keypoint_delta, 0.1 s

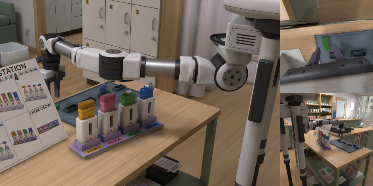R -319 640 1433, 0 100 0, 49 0 87, 41. Base. Camera 702, 2 39 92, 100 -5 0

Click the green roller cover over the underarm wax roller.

R499522499501500500500500501 B500500500
